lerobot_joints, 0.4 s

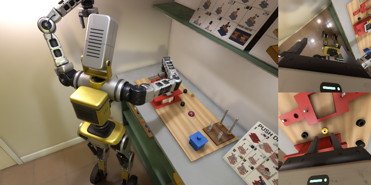R joints 76 33 -77 60 77 -88 -15, 569 -258 85, 0 0 -100, 66 -75 0, 40. L joints 168 25 -135 71 151 -115 31, 343 211 567, 0 0 -100, 0 -100 0, 110. Torso joints 476. Base. Camera -580 -469 987, 70 27 -66, 36 -93 0
{"right_j1.pos": 75.5, "right_j2.pos": 33.0, "right_j3.pos": -77.4, "right_j4.pos": 60.4, "right_j5.pos": 77.4, "right_j6.pos": -88.1, "right_j7.pos": -14.9, "right_grip.pos": 36, "left_j1.pos": 167.8, "left_j2.pos": 24.9, "left_j3.pos": -134.7, "left_j4.pos": 70.7, "left_j5.pos": 150.9, "left_j6.pos": -115.4, "left_j7.pos": 31.4, "left_grip.pos": 100, "t1.pos": 475.9, "forward.pos": 0.0, "left.pos": 0.0, "turn_left.pos": 0.0}

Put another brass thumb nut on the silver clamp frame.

{"right_j1.pos": 73.1, "right_j2.pos": 32.0, "right_j3.pos": -77.8, "right_j4.pos": 58.3, "right_j5.pos": 76.4, "right_j6.pos": -85.3, "right_j7.pos": -19.4, "right_grip.pos": 36, "left_j1.pos": 167.8, "left_j2.pos": 24.9, "left_j3.pos": -134.7, "left_j4.pos": 70.7, "left_j5.pos": 151.0, "left_j6.pos": -115.4, "left_j7.pos": 31.4, "left_grip.pos": 100, "t1.pos": 475.9, "forward.pos": 0.0, "left.pos": 0.0, "turn_left.pos": 0.0}
